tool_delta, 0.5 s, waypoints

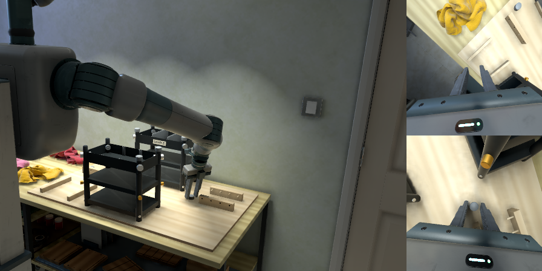R -20 700 1527, -15 97 21, 83 0 56, 38. L -692 497 1550, 0 100 0, 87 0 49, 34. Base. Camera 1511, 1 26 97, 100 -5 0

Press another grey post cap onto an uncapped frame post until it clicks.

R501500492500500500462 L500500500 B500500500
